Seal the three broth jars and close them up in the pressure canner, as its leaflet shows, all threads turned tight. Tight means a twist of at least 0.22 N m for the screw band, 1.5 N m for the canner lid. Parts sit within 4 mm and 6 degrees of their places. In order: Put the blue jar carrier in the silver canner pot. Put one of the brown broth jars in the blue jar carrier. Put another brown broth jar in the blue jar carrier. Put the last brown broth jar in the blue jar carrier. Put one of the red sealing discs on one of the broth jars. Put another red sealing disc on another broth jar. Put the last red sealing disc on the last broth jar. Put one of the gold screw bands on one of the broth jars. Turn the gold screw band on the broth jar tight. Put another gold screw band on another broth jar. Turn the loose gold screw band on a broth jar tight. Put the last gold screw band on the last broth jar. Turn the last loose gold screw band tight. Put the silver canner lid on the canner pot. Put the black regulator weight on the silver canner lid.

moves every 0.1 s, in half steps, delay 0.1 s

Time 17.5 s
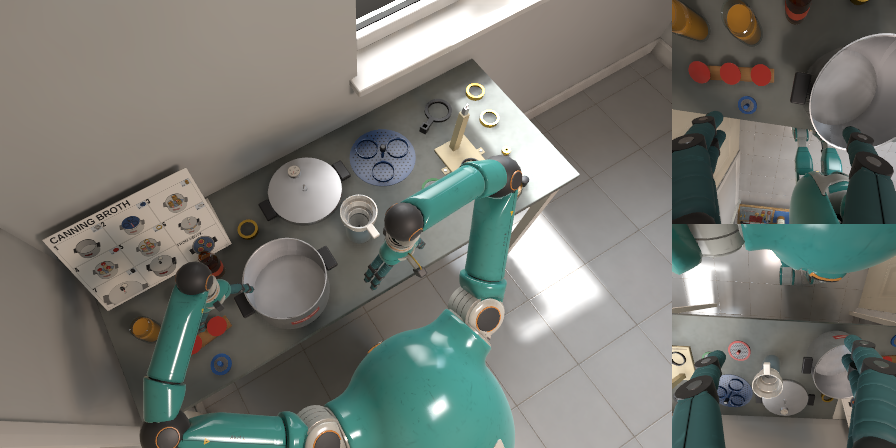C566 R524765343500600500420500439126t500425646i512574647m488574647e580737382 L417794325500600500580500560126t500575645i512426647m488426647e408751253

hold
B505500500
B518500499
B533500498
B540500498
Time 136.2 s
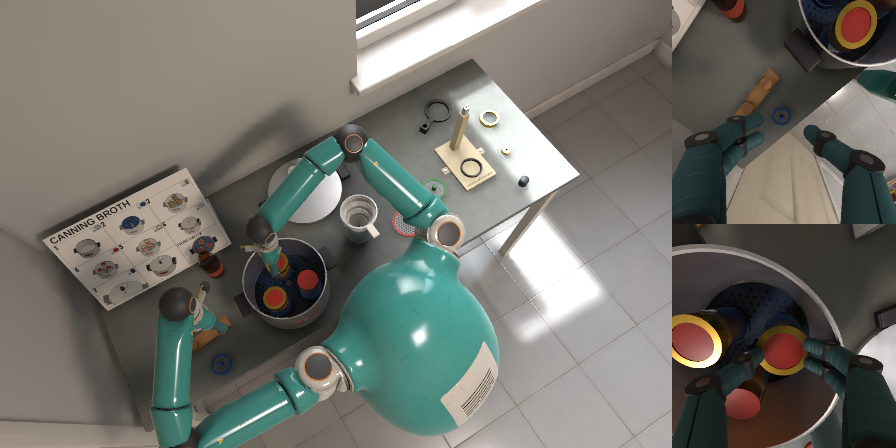C566 R443823366498600502491498600043t500469646i512528646m488529645e498748413 L407801314500600500596501474043t500531645i512470646m488470646e411768244

R502538502500552496500t500497500m500499502
R504536502498552496500i500503502e496498492
R504536502498550498500e496498492
R504536502498532498500m500500503e494504496
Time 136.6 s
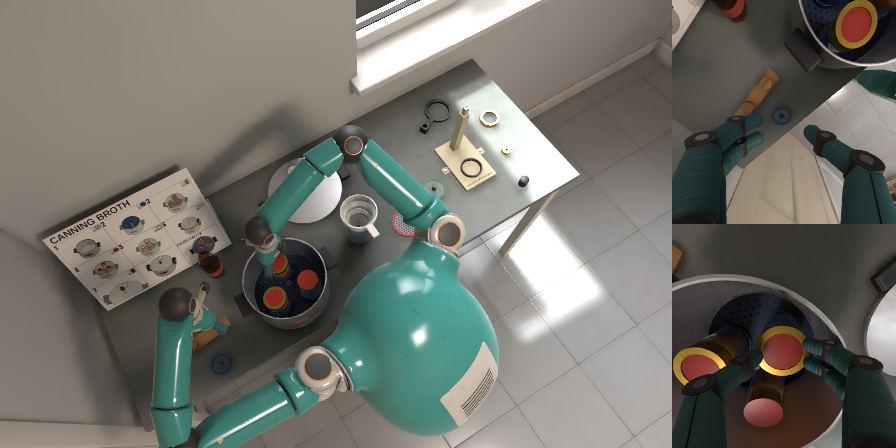C566 R443823366500600503527498596043t500468645i512528645m488529645e498745410 L407801314500600500596500474043t500531645i512470646m488470646e411769244

R504536500498514498500i500504502
Rt500499501
Ri500505502
Rm500501503
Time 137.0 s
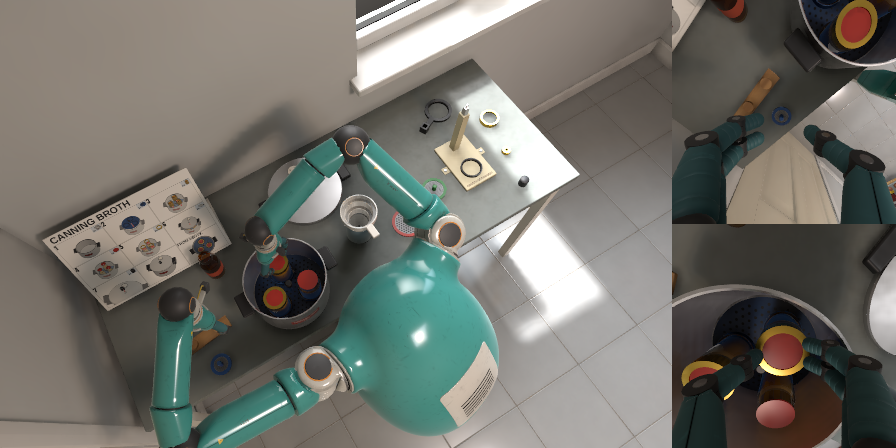C566 R443823366500600503535497594043t500469645i512528646m488529646e498745410 L407801314500600500596500474043t500531645i512470646m488470646e411768244

Ri500506502
R502534502t500494501i500511502m500506503
R504516502494502498500t500483501i500522502m500516503
R504492504492502500500t500477500i500528501m500523502
R502456504t500477499i500528499m500524501
R502422508t500494499i500520497m500510499
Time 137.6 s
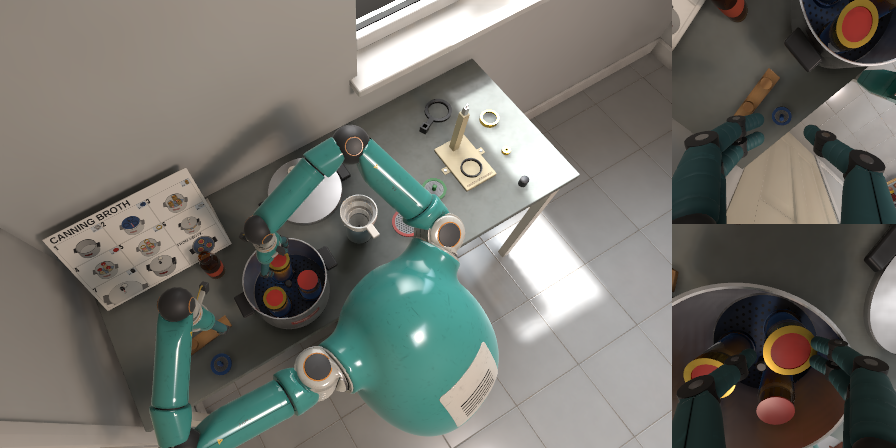C566 R443822366501600501535499594068t500456646i512541648m488541649e498745411 L407801314500600500596500474043t500531645i512470646m488470646e411769244

R514418520t500503499i500513497m500499498e538466510
R532434538i500496499m500494498
R554458562t500504500i500489501m500495499e560494558
R570478582500498500500i500487501e574512580
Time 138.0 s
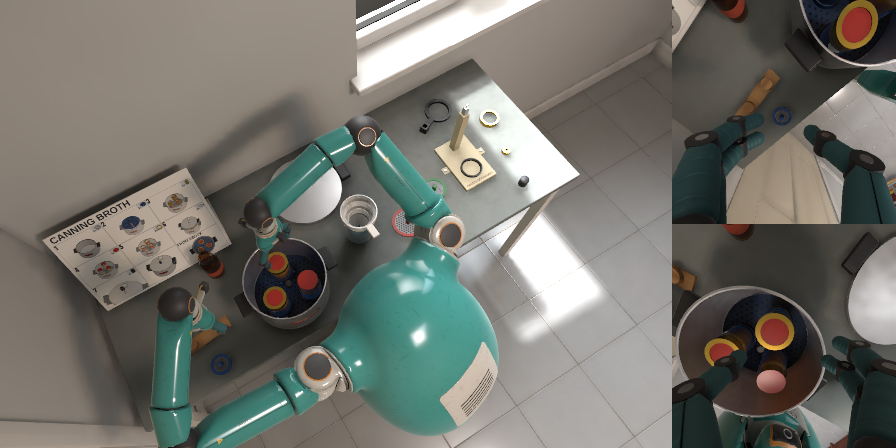C566 R448805372500600500535500594083t500451645i512557646m488547647e510739418 L407801314500600500596500474043t500531645i512470646m488470646e411768244

R578492594500496500500e588516580
R582500596500496498500e596516570
R582504594500496498500e600518562
R582504592500496498500t500501500e600534560
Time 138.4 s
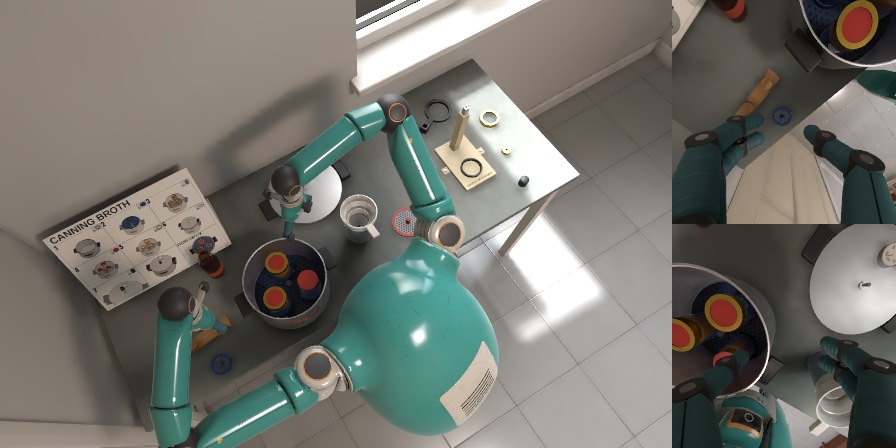C566 R463804389499600500533500594077t500452645i512547646m488546647e526742431 L407801314500600500596500474043t500531645i512470646m488470646e411769244

R582504594500496498500e600546556
R582504596502496498500
R580502596502496500500
R580502594500496498500
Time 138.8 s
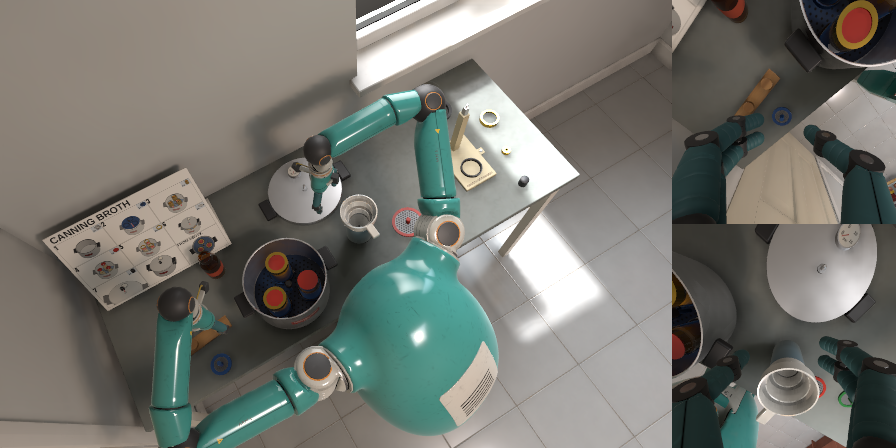C566 R481805410499600500530500595076t500453645i512546646m488546647e549750442 L407801314500600500596500474043t500531645i512470646m488470646e411768244

R582502594500496498500
R582502594502496498500
R582502596502496498500
R580502594502496500500
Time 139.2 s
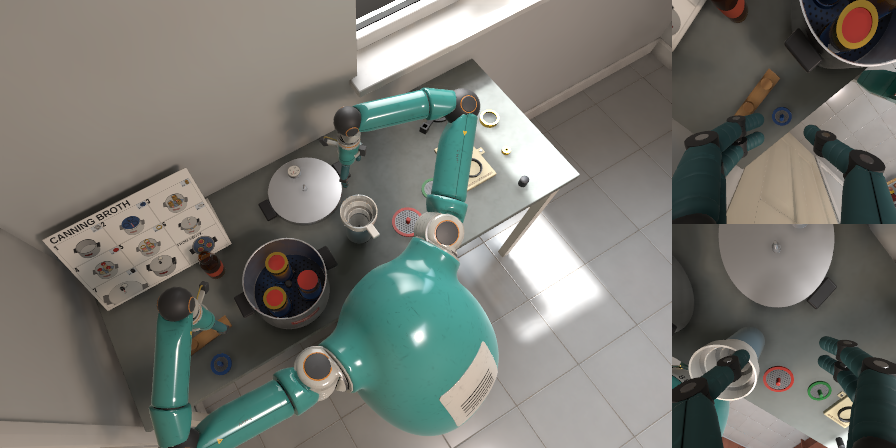C566 R501805433500600500527500596076t500453645i512546646m488546647e576761444 L407801314500600500596500474043t500531645i512470646m488470646e411768244

R580504594502496500500
R580502596502496498500
R582502596500496498500
R582502594500496498500
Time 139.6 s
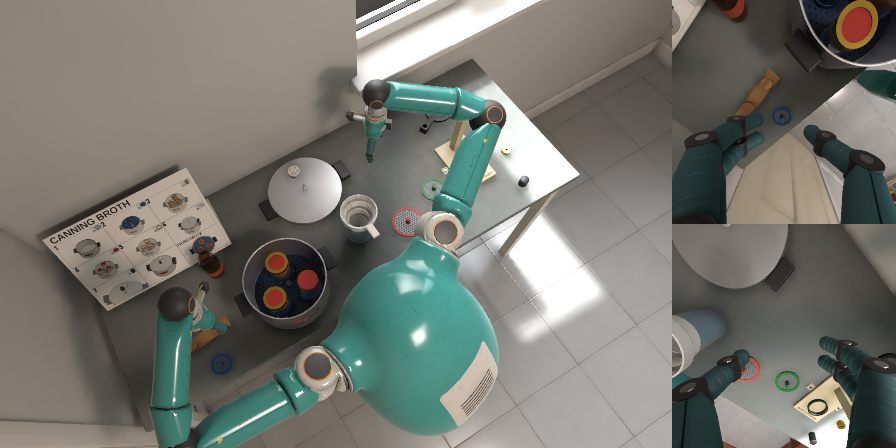C566 R519806454500600500524500597076t500453645i512546646m488546647e591768440 L407801314500600500596500474043t500531645i512470646m488470646e411768244

R582502594502496498500
R582502596502496498500
R582504594502496498500e520516492
R582504594502496500500
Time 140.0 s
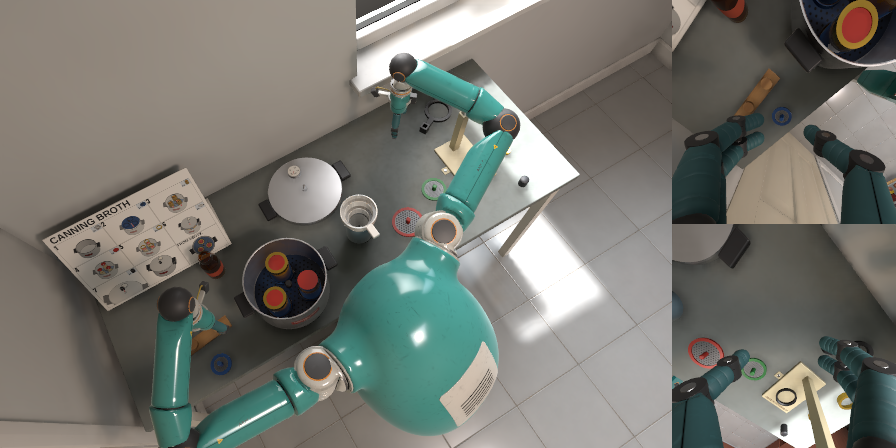C566 R537806474500600499521501598076t500453645i512546646m488546647e598771437 L407801314500600500596500474043t500531645i512470646m488470646e411769244

R586506590502494500500
R592510584
R598514574502496498500
R602516566502496498500
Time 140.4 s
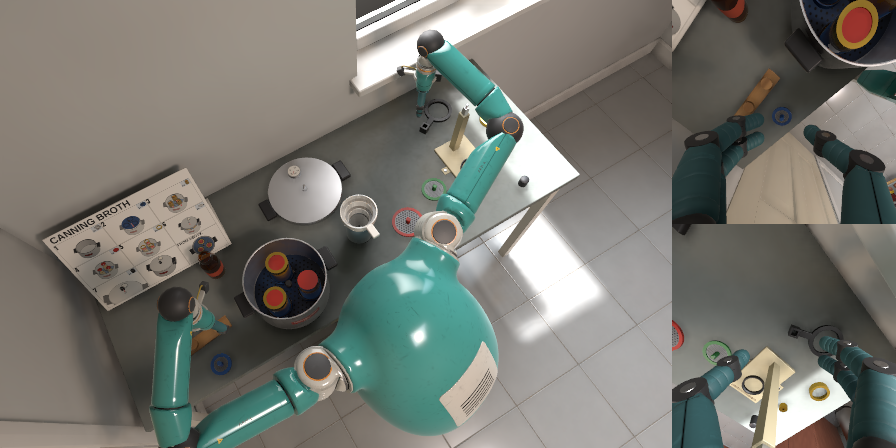C566 R557808493499600499518501598076t500453645i512546646m488546647e599773436 L407801314500600500596500474043t500531645i512470646m488470646e410769244

R608522556502496498500
R612528544502494498500
R616532528e522516488
R618536514502496500500
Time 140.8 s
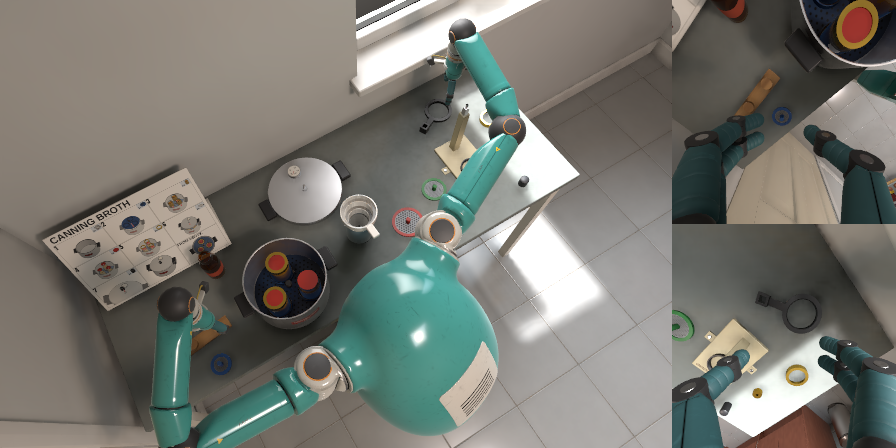C566 R581813504500600499515501599076t500453645i512546646m488546647e602774434 L407801314500600500596500474043t500531645i512470646m488470646e410769244

R616542500502496500500
R616548492500496498500
R602556490500496498500
R582564490
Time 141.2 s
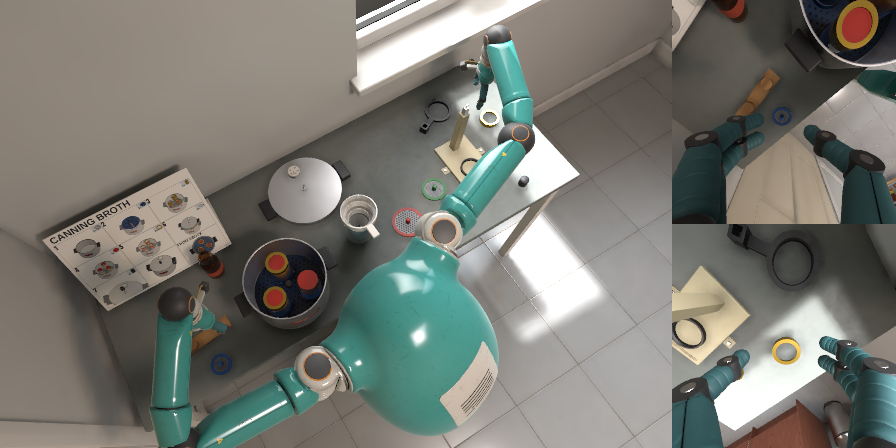C566 R606823503500600499512501599076t500453645i512546646m488546647e609777430 L407801314500600500596500474043t500531645i512470646m488470646e411768244

R552562492
R524552496
R506530500502498500500
hold
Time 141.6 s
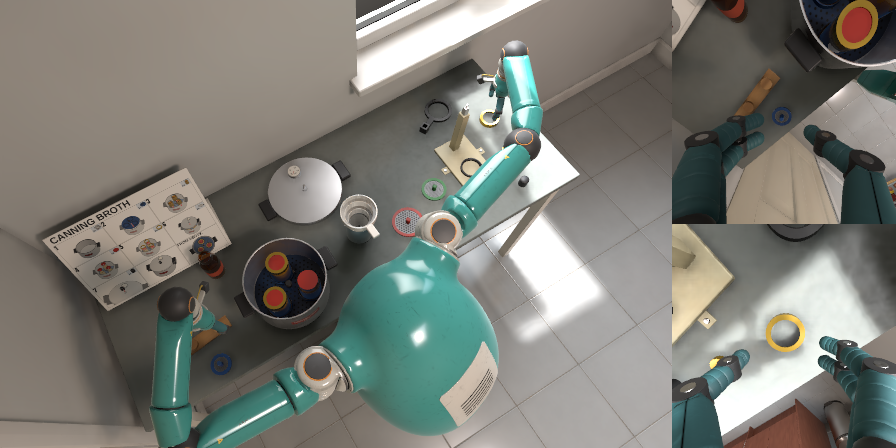C566 R615836502500600500511500599076t500453645i512546646m488546647e611780428 L407801314500600500596500474043t500531645i512470646m488470646e411768244

R500500500500500500500
hold
hold
R498518500
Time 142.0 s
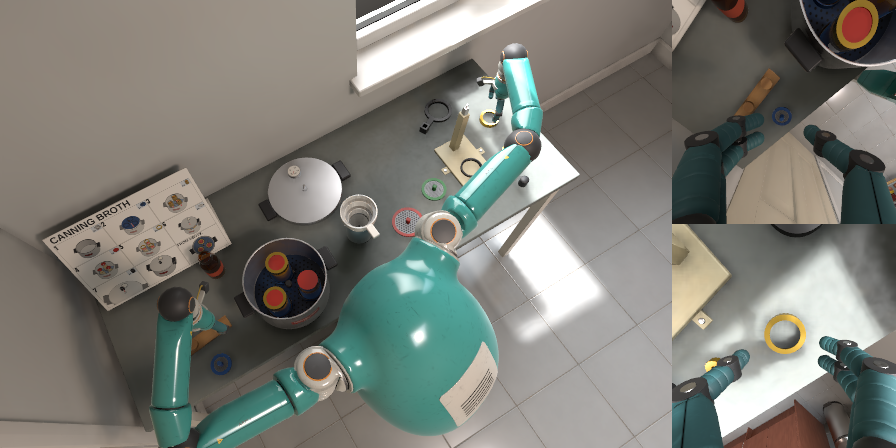C566 R615836502500600500511500599076t500453645i512546646m488546647e611780428 L407801314500600500596500474043t500531645i512470646m488470646e411768244

R498536502e500514504
R498550502
R498556502
R500548500
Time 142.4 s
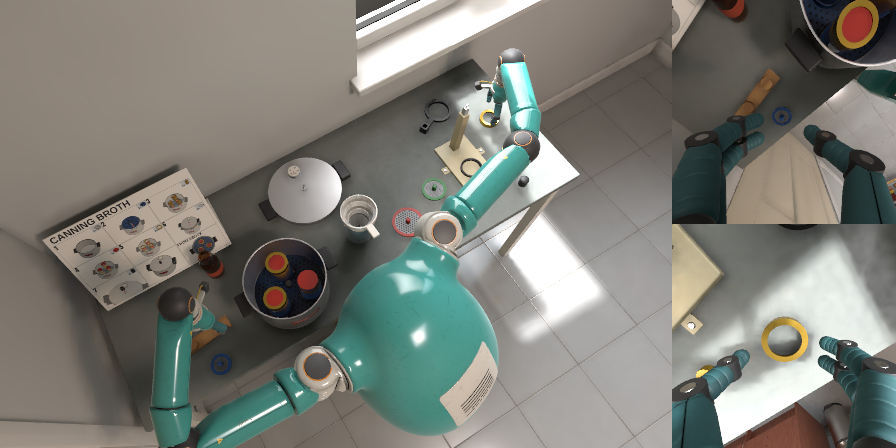C566 R615843503500600500511500599076t500453645i512546646m488546647e611782428 L407801314500600500596500474043t500531645i512470646m488470646e410769244

R500534502
R500518502
R500506500
hold
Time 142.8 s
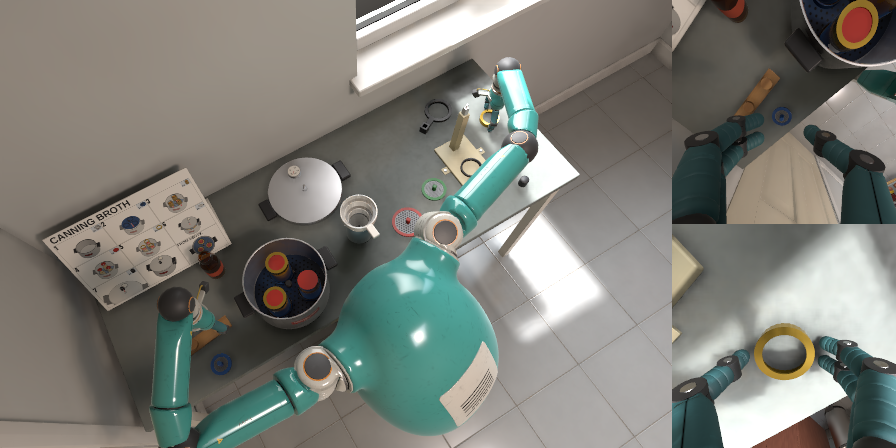C566 R615851503500600500511500599076t500453645i512546646m488546647e610783429 L407801314500600500596500474043t500531645i512470646m488470646e410769244

hold
Rt500503500i500496500m500496500
Rt500504500i500495500m500495500
Ri500495500m500495500
Rt500505500i500495500m500495500
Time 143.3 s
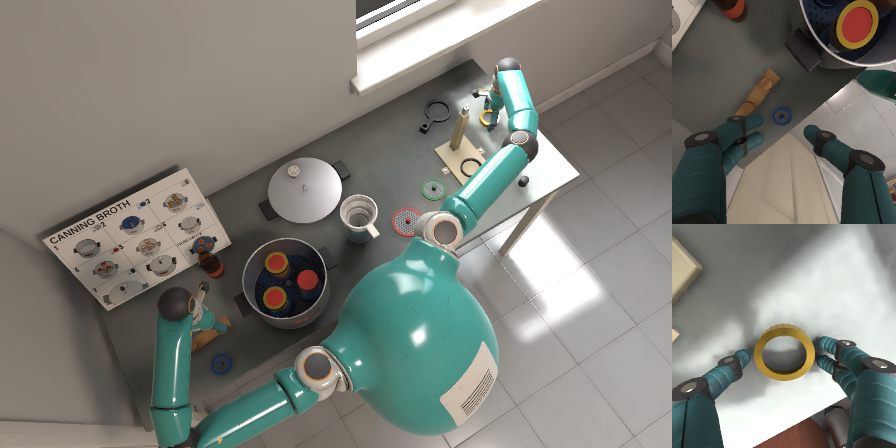C566 R615851503500600500511500599070t500456645i512543646m488543647e611783429 L407801314500600500596500474043t500531645i512470646m488470646e410769244

Rt500505500i500495500m500495500
Rt500505500i500495500m500495500
Rt500505500i500495500m500495500
Rt500500501i500499500m500495500
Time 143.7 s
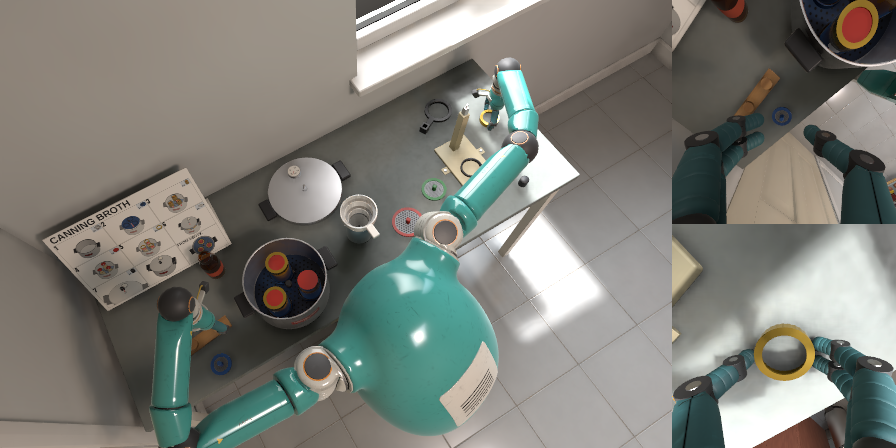C566 R615851503500600500511500599061t500460645i512538647m488538647e611783429 L407801314500600500596500474043t500531645i512470646m488470646e410769244

Rt500509499i500494499m500494499
Rt500518497i500487498m500488498
R500498500t500527493i500481496m500482496
R500488500
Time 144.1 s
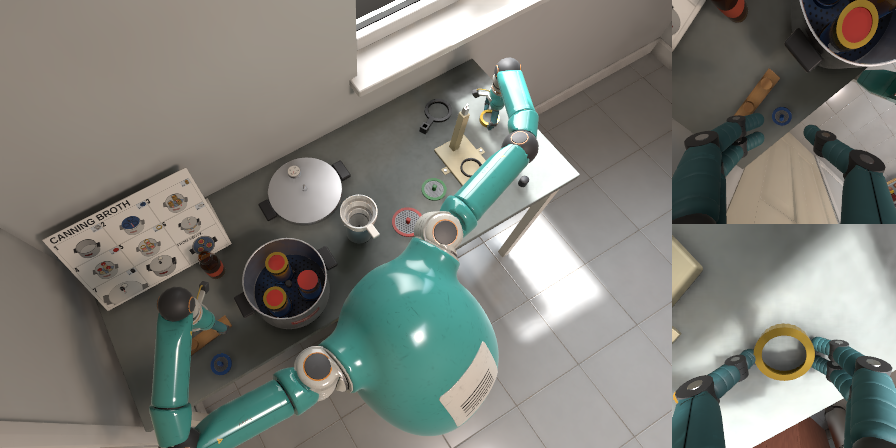C566 R615851503500600500511500599058t500462646i512537646m488537647e611783429 L407801314500600500596500474043t500531645i512470646m488470646e410769244

R500472500t500526493i500479496m500480496
R494446500
R486424500500498500500
R464410502500492500500
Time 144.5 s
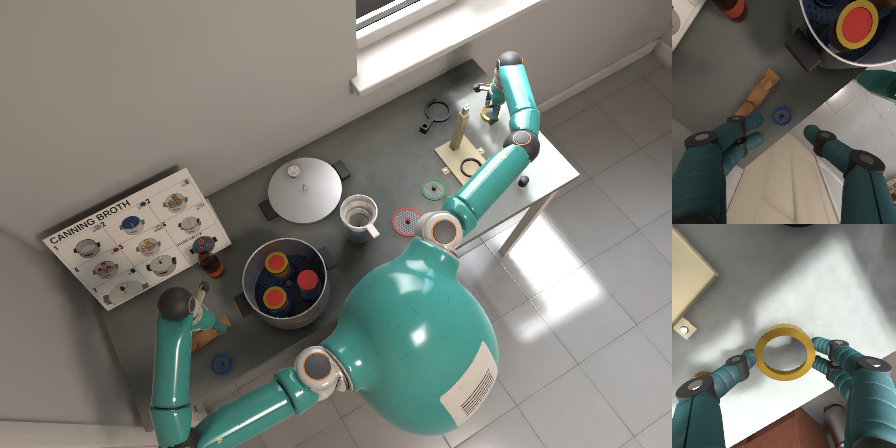C566 R614839503500600500510500599057t500463645i512537646m488536646e611781428 L407801314500600500596500474043t500531645i512470646m488470646e410769244

R440404502500482500500
R418410504498464498500
R404420504498448498500
R396432502498440500500
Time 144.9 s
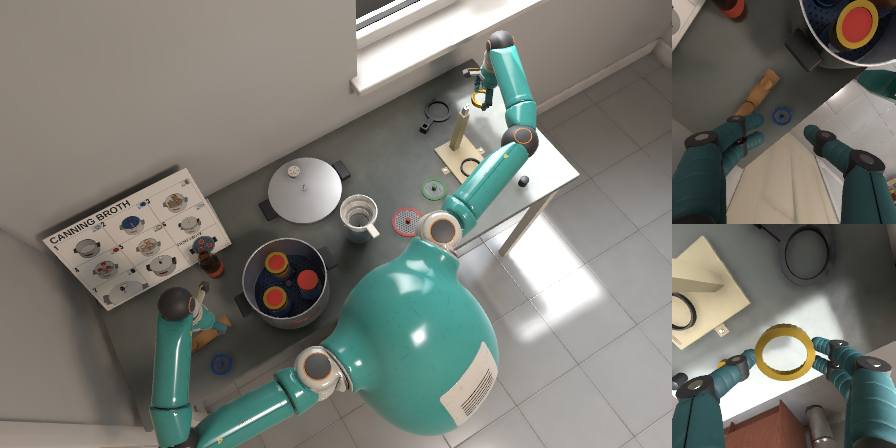C566 R600822503500600500491500600057t500463645i512537646m488536646e609777429 L407801314500600500596500474043t500531645i512470646m488470646e410769244

R390440496498440500500
R388448486498440500500
R388452474498440500500
R390458458498440502500
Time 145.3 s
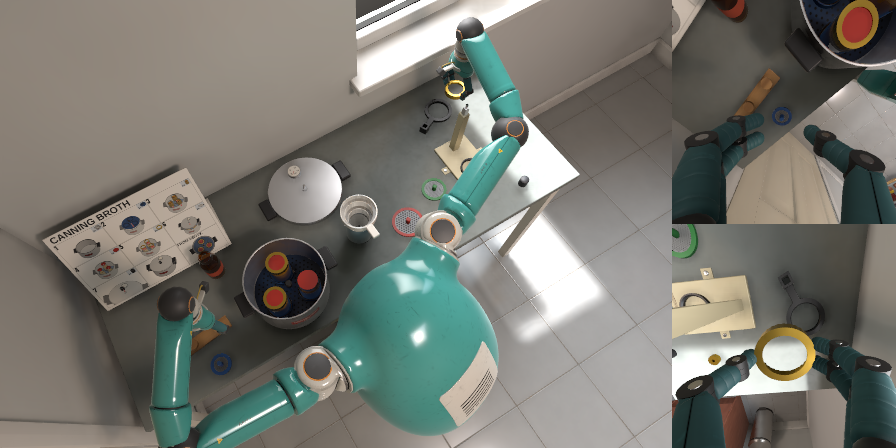C566 R577809501501600500448500585057t500463645i512537646m488536646e602773434 L407801314500600500596500474043t500531645i512470646m488470646e410769244

R394466444500440502500
R400474432500440500500
R408480420498442500500
R414488410496442502500
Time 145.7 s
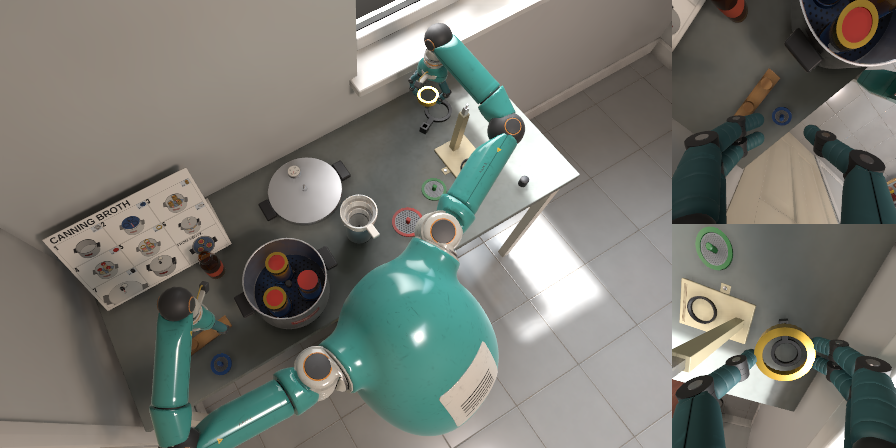C566 R554802488501600501415500553057t500463645i512537646m488536646e599772436 L407801314500600500596500474043t500531645i512470646m488470646e410769244

R422494404496440502500
R428498398498440502500e496504506
R430500394498440502500
R428502390498438502500
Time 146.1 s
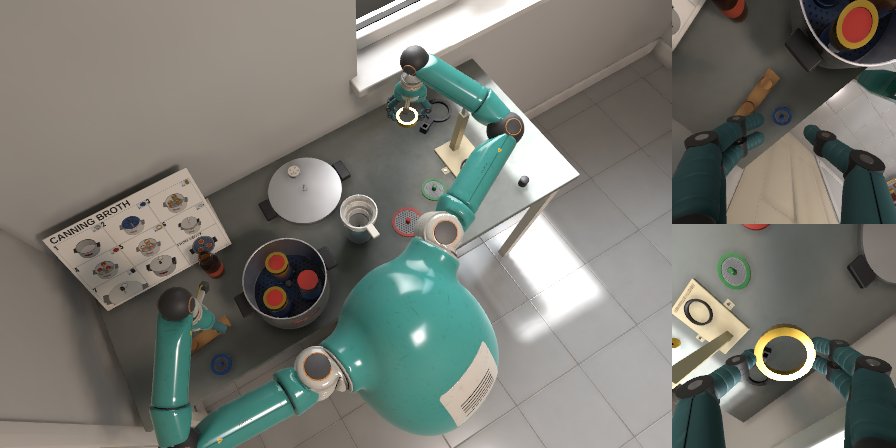C566 R536800465500600501400500506057t500463645i512537646m488536646e598772436 L407801314500600500596500474043t500531645i512470646m488470646e410769244

R432506390498440500500
R434504392496442500500
R432502394496440500500
R432504394496440502500
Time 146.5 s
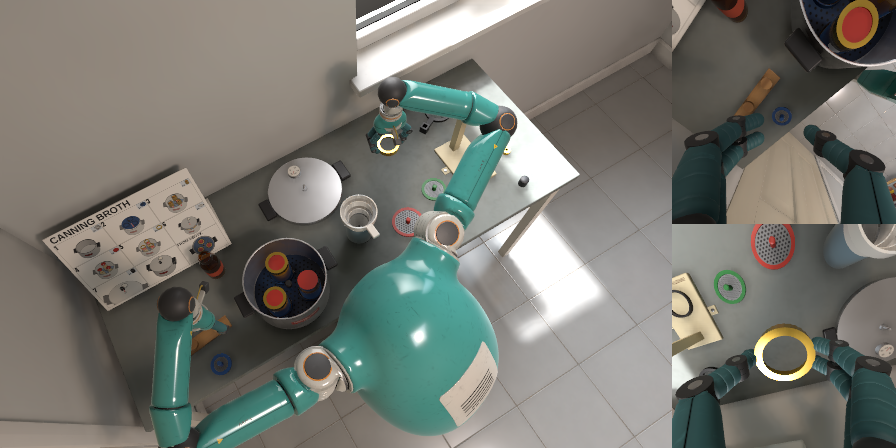C566 R523801444501600501406501466057t500463645i512537646m488536646e594769438 L407801314500600500596500474043t500531645i512470646m488470646e410769244

R432504392496442502500
R432502392498442500500e426454514
R432502392498440500500
R432502392496440502500
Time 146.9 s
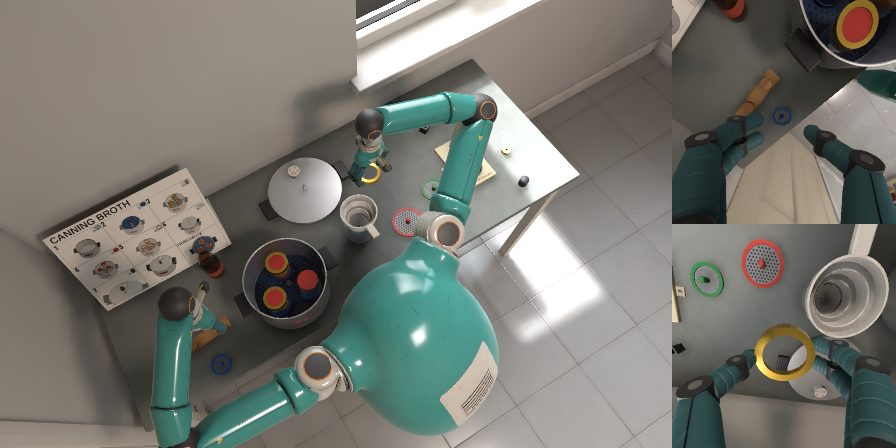C566 R509801421501600501430502429057t500463645i512537646m488536646e580761442 L407801314500600500596500474043t500531645i512470646m488470646e410769244

R432504394496440500500
R430504394498440500500
R430502392498440502500
R430502392496440502500
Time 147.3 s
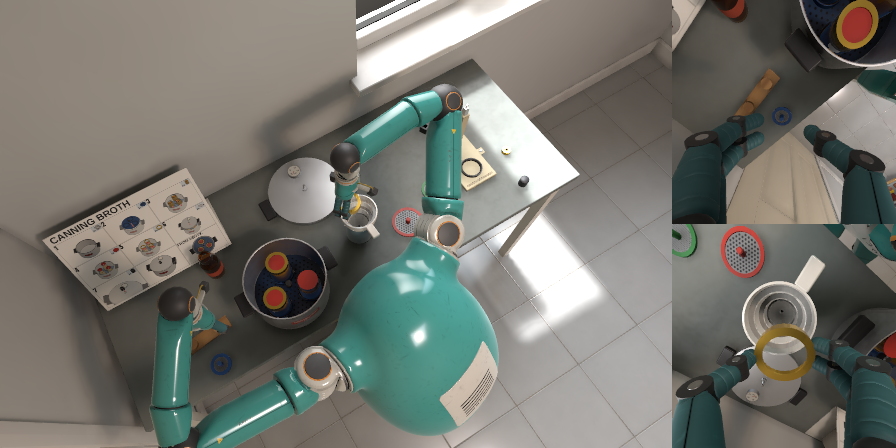C566 R492802395501600502474502403057t500463645i512537646m488536646e550749441 L407801314500600500596500474043t500531645i512470646m488470646e410769244

R432502392496442500500
R432502392498442500500
R432504392498440502500
R434510396498442502500e388498438
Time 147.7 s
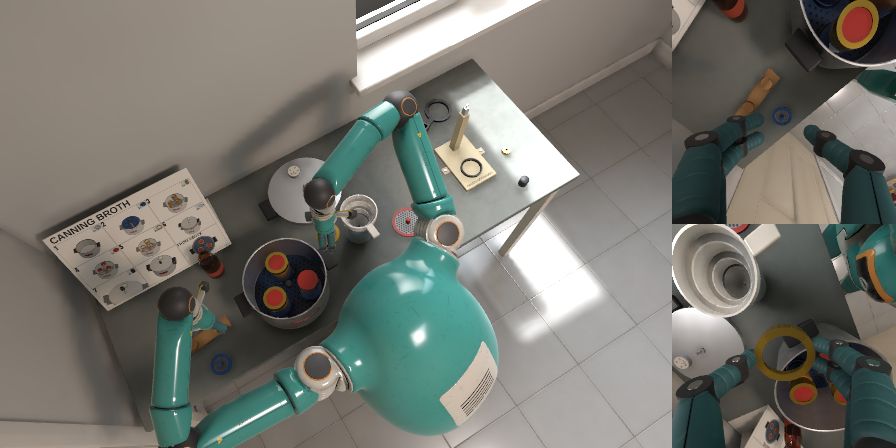C566 R479803375501600501513501401057t500463645i512537646m488536646e528746435 L407801314500600500596500474043t500531645i512470646m488470646e410769244

R438516402498446502500e400502434
R450534420498462502500e420512444
R464552442498482502500e440520460
R480556470498494502500e462522478
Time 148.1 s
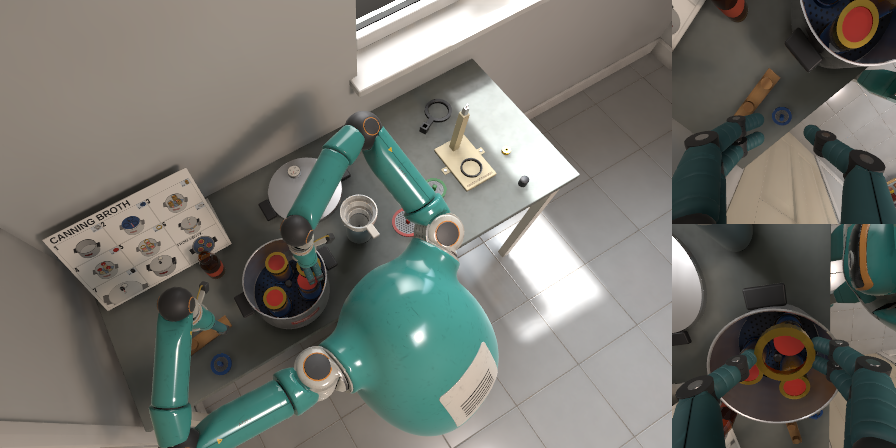C566 R467810354501600500546500411057t500463645i512537646m488536646e503748419 L407801314500600500596500474043t500531645i512470646m488470646e410769244

R494550490
R500532498
hold
hold
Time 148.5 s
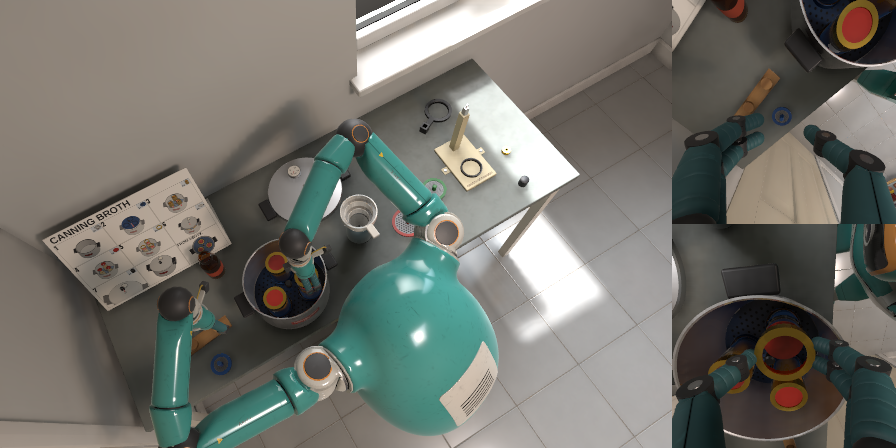C566 R466817353500600500547500412057t500463645i512537646m488536646e500751419 L407801314500600500596500474043t500531645i512470646m488470646e410769244

hold
hold
R500518502
R498534504
R498534502
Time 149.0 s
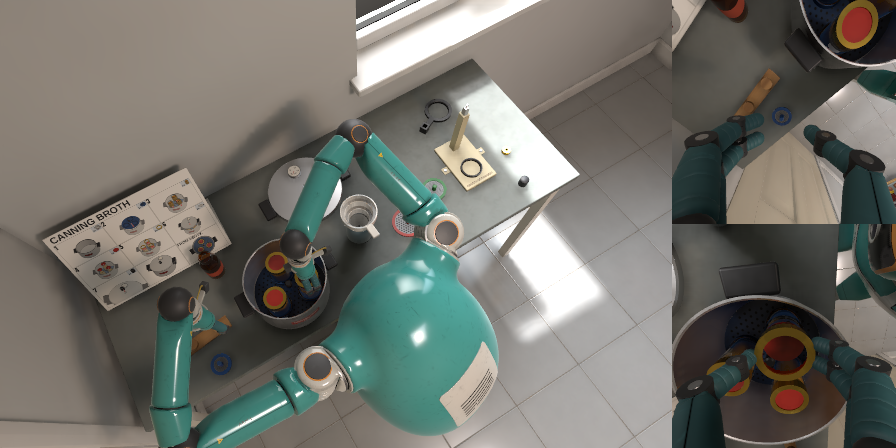C566 R466819353500600500547500412057t500463645i512537646m488536646e500752419 L407801314500600500596500474043t500531645i512470646m488470646e410769244

R500526500
R502524500
R500522500500506500500
R500514500500536500500e500490492
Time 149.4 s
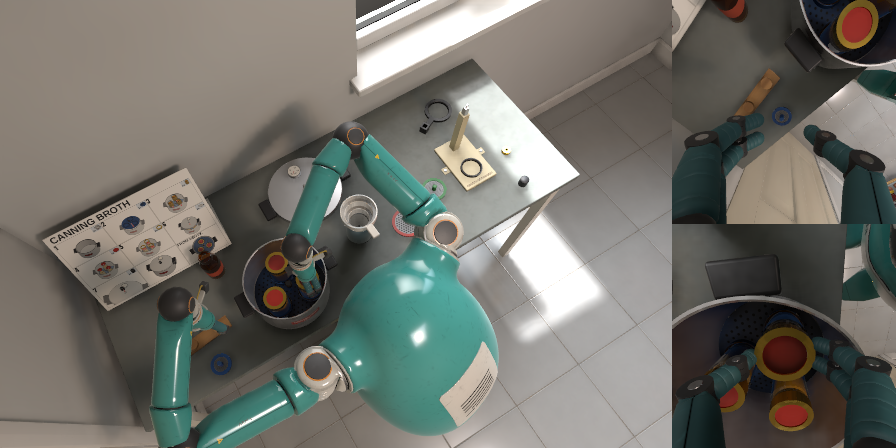C566 R465825353500600500545500411057t500463645i512537646m488536646e498756420 L407801314500600500596500474043t500531645i512470646m488470646e410769244

R500510500500566498500e504478488
R500510500500582498500e506478488
R500510500500586498500e506478488
R500510502500586498500e506478486
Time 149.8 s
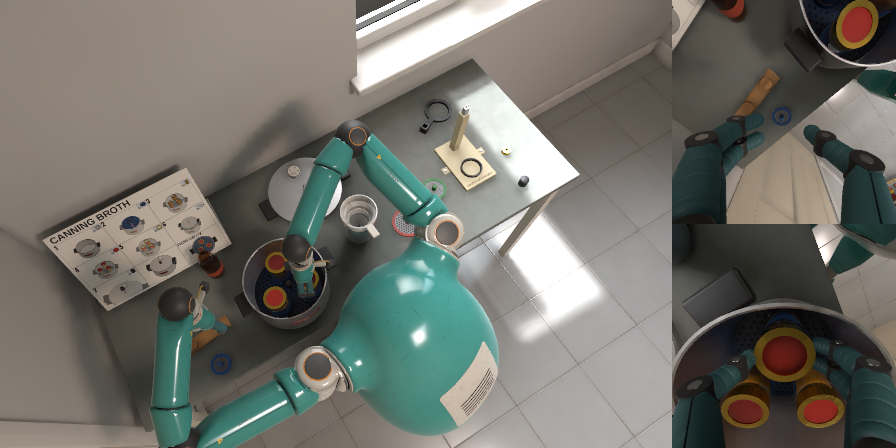C566 R465826353500600500499500400057t500463645i512537646m488536646e499751418 L407801314500600500596500474043t500531645i512470646m488470646e411768244

R500510502500582498500
R500508500500552500500
hold
hold
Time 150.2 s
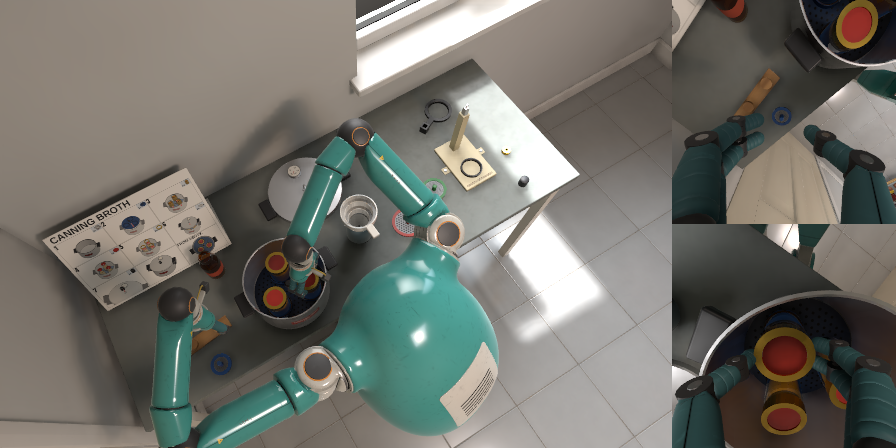C566 R465826353499600500455499411057t500463645i512537646m488536646e501747416 L407801314500600500596500474043t500531645i512470646m488470646e410769244

hold
R500504502502502498500t500513498i500490499m500490499
R500502502t500500499i500499500m500499500
R500502502t500498500i500501500m500501500
R500498502500500500500t500497500i500502500m500502500
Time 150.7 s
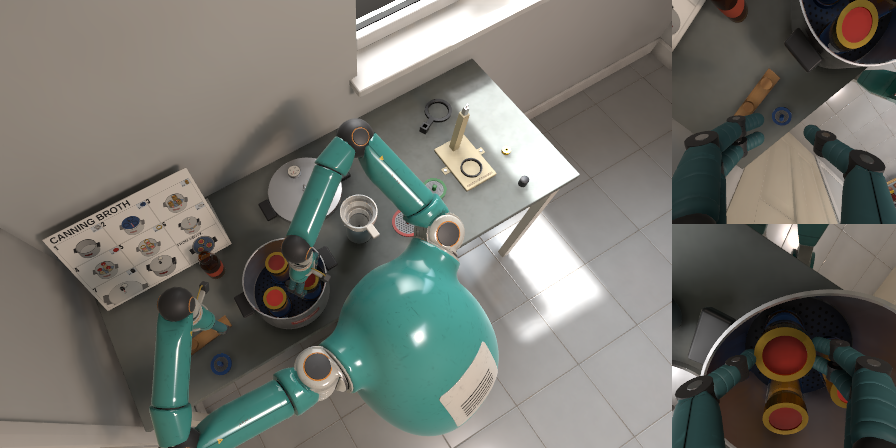C566 R465825353500600500454500411059t500461645i512538646m488537646e501747416 L407801314500600500596500474043t500531645i512470646m488470646e410769244

R500488502t500497500i500503500m500504500
R500474500t500497500i500503500
R500464500i500503500
R500466500i500501500
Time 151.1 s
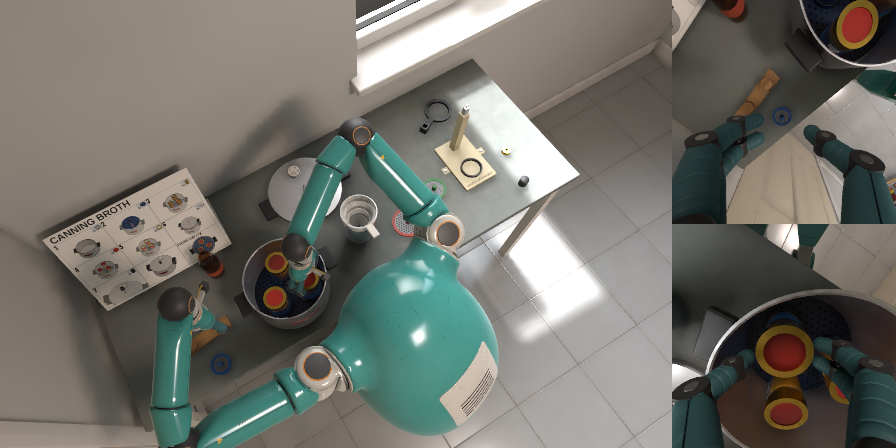C566 R465822354500600500454500411066t500458645i512541646m488541646e503745416 L407801314500600500596500474043t500531645i512470646m488470646e410769244

R500480500i500501500
hold
hold
R498500500
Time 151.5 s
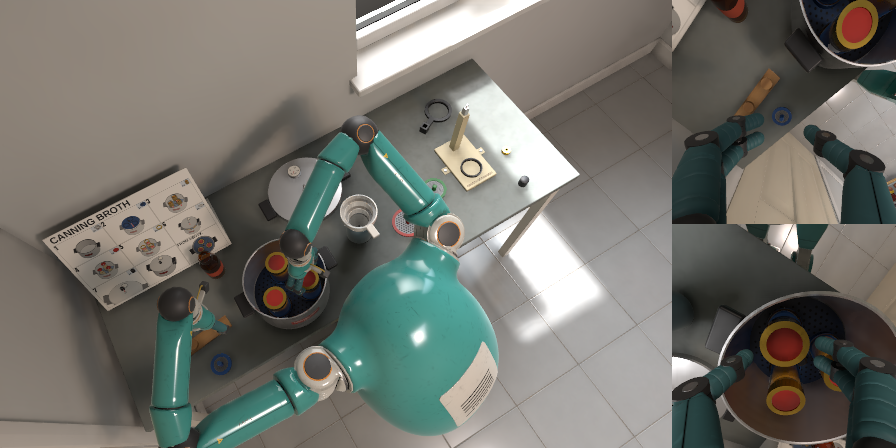C566 R466818354500600500454500411067t500457645i512542646m488541646e503744416 L407801314500600500596500474043t500531645i512470646m488470646e410769244

R498500500500492500500t500504500i500496500m500496500
R500498498500452500500t500512500i500488500m500488500e494510504
R502498496500408500500t500503500i500498500m500498500
R502500498500388500500t500510499i500492499m500492499e484534514
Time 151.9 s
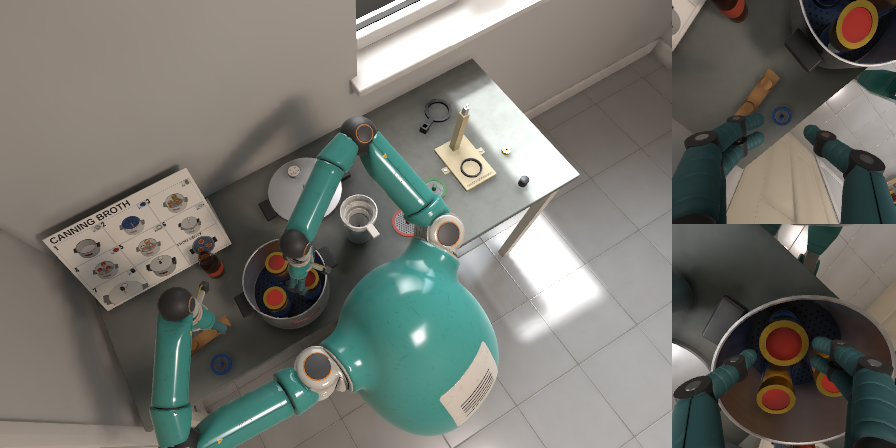C566 R465818353500600500477500403055t500464645i512536646m488535646e503745416 L407801314500600500596500474043t500531645i512470646m488470646e410769244

R500502500500384500500t500504500i500495500m500495500
R500500500500384500500i500495500m500495500e486534512
R500500500500384502500t500500501i500499501m500500501
R500500500500384502500t500510498i500493499m500493499e488532510
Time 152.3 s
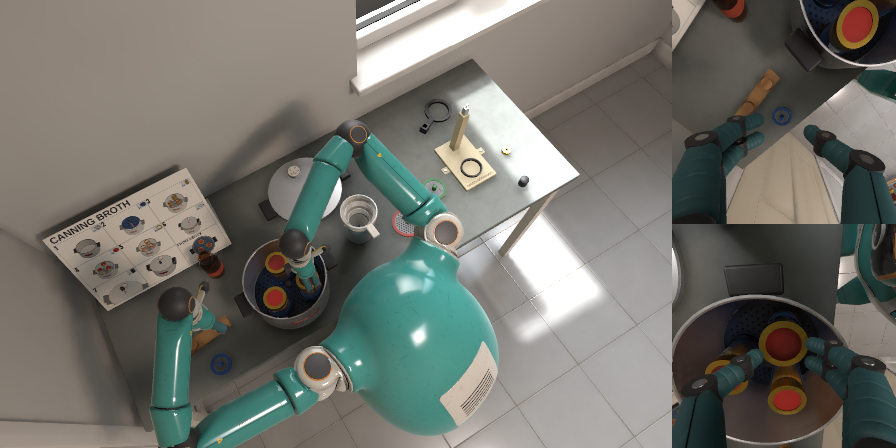C566 R466818353500600500568500427046t500468645i512531646m488531646e499755420 L407801314500600500596500474043t500531645i512470646m488470646e410769244

R500500500500384500500t500501500i500498500m500499500
R500504500500384500500t500506499i500495499m500494499
R500510500500392500500t500496502i500502501m500502501e486536506
R500508500500432502500t500497501
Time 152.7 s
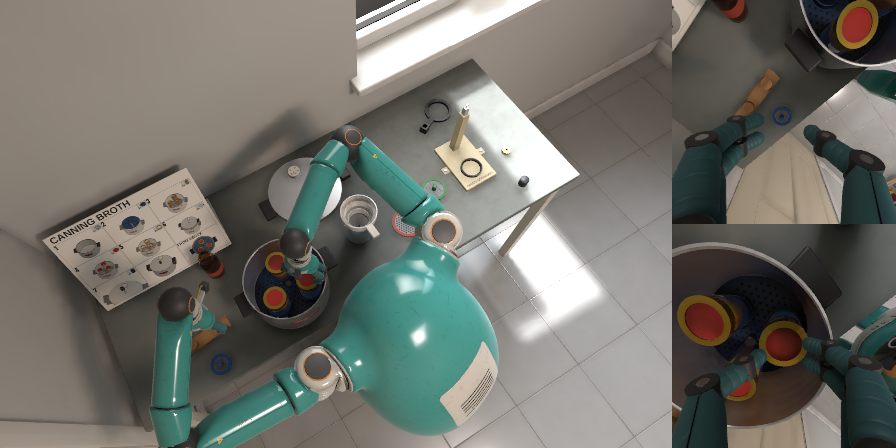C566 R466819353500600500600500493037t500473644i512528646m488527646e496762422 L407801314500600500596500474043t500531645i512470646m488470646e411769244

R500502500500474500500
R500500500500496500500i500501500m500501500
hold
hold
R500512500500500498500
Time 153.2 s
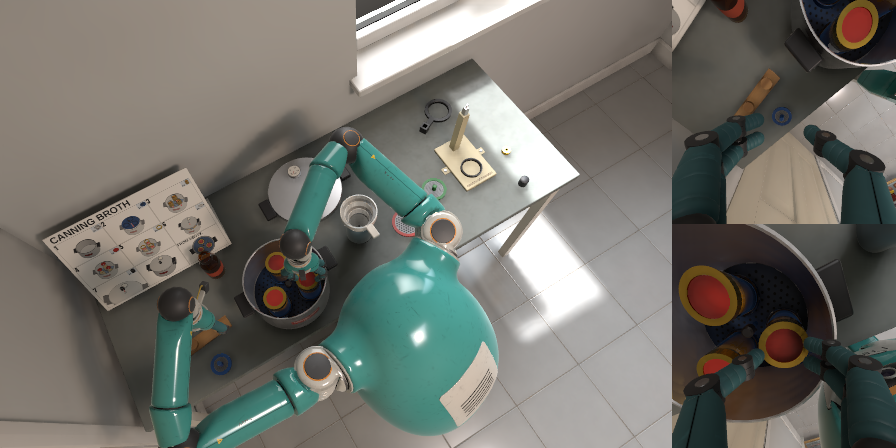C566 R465819353500600500599500514043t500469646i512530647m488529647e495764422 L407801314500600500596500474043t500531645i512470646m488470646e411768244

R502526500502502494500
R500530500500516496500
R500524500500536498500
R500524500500570500500e506490502
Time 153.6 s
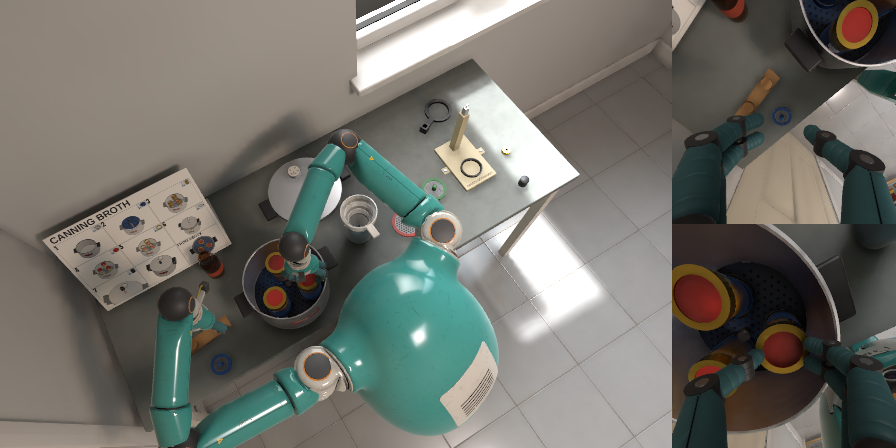C566 R466822353502600500600498506043t500470645i512530646m488530646e494766422 L407801314500600500596500474043t500531645i512470646m488470646e411768244

R500524500500600500500e510480500
R500524502500612498500i500501501e510480500
R500524502500616498500t500504500i500498501m500498501e510480500
R502522502500618498500t500506499i500497500m500496500e510480498
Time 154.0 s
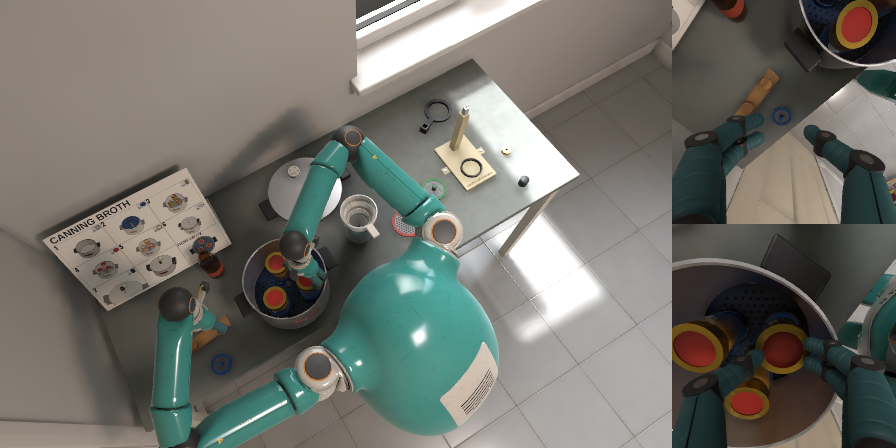C566 R465822353502600498579497438043t500470645i512530646m488529646e497759421 L407801314500600500596500474043t500531645i512470646m488470646e411768244

R502522502500616498500t500507499i500496500e510476494
R502522502500616498500t500505499i500497500m500497500e510474492
R502522500500616498500e510472490
R502522500500618498500e508472486
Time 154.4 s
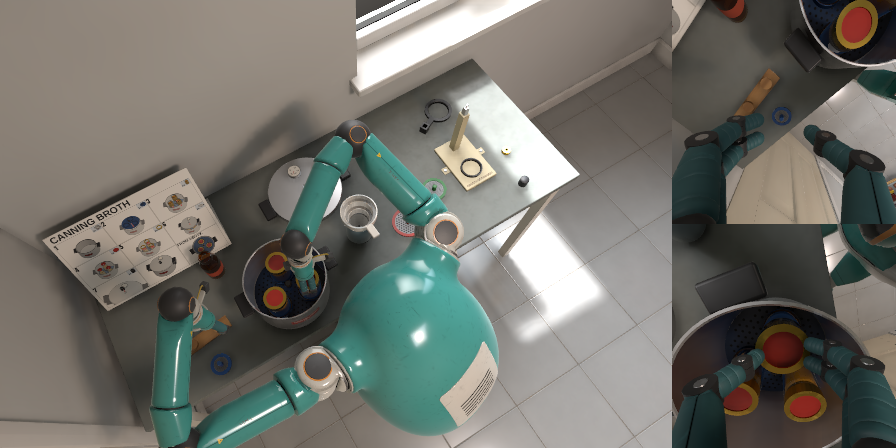C566 R465823353499600497504497400043t500470645i512530646m488529646e500752420 L407801314500600500596500474043t500531645i512470646m488470646e411769244

R502522500500618496500e508470482
R504522500500616496500e508468480
R504522500500616498500e508468478
R504522500500616498500e506468474
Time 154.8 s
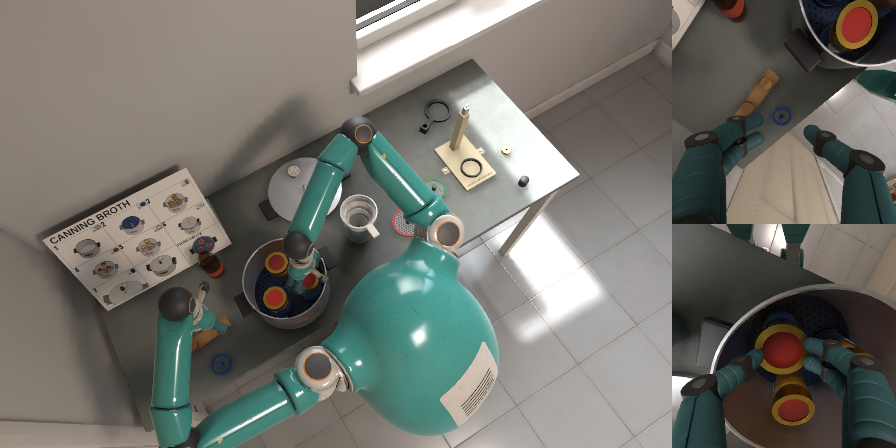C566 R465823353497600498427497432043t500469644i512529645m488529645e504744416 L407801314500600500596500474043t500531645i512470646m488470646e410769244

R504522500500616496500e506468470
R502522500498614496500e500482478
R502522500498612498500e492502492
R502522500500612498500e482518502
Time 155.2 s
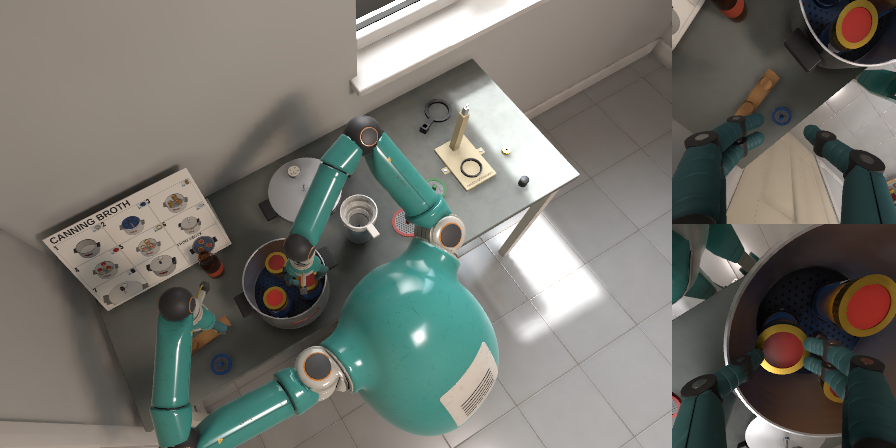C566 R465823353496600500401496511043t500469644i512529645m488529645e505739412 L407801314500600500596500474043t500531645i512470646m488470646e410769244

R502522498500612496500e480522504
R502522500498614496500t500505500e482522504
R502522500498616498500e484520504
R500522500498616498500e490502490
